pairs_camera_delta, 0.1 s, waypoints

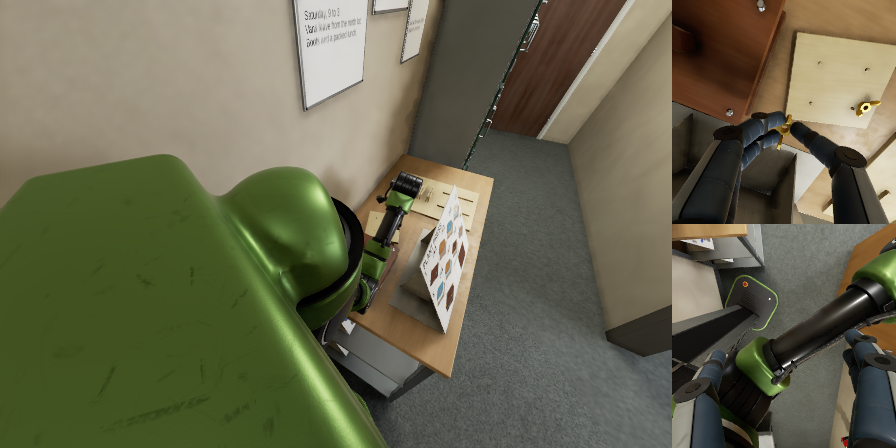R 284 299 -11, 1 69 72, 87 34 -35, 126, tips 0 -75 146, 12 74 147, -12 74 147. L 231 0 885, 0 73 69, 23 -67 71, 7, tips 0 15 146, 12 -7 146, -12 -10 146. Base. Head 66 46. Camera 1555, 0 -70 -72

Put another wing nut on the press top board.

R: position x=+0 y=+0 z=+0 rotation rx=+0.1 ry=+0.0 rz=+0.0 | L: position x=+1 y=+71 z=-50 rotation rx=-1.4 ry=+2.0 rz=+3.0 grip=-6 thumb thumb_x=+0 thumb_y=-8 thumb_z=-3 index index_x=+0 index_y=+5 index_z=-2 middle middle_x=+0 middle_y=+6 middle_z=-3 | base forward=+0 left=+0 turn_left=+0.0 | head pan=-0.3 tilt=+0.0
